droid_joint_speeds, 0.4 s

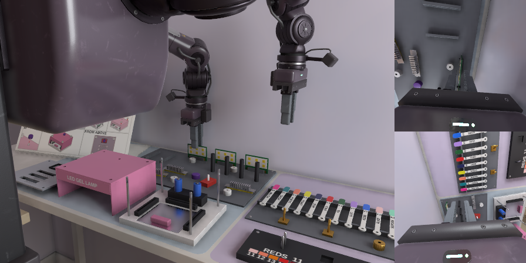R joints 110 26 -119 83 -73 20 55, 555 -158 189, 0 0 -100, -100 0 0, 18. L joints 93 13 -125 59 -59 17 54, 615 146 55, 5 0 -100, 100 6 5, 18. Torso joints 740. Base. Camera -236 -415 375, 81 53 -27, 55 -83 1

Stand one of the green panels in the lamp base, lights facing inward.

[0.00, 0.00, 0.00, 0.00, 0.00, 0.00, 0.00, 0.83, -0.09, -0.04, -0.02, -0.09, 0.05, -0.03, -0.02, 1.00, 0.000, 0.000, 0.000, 0.000]
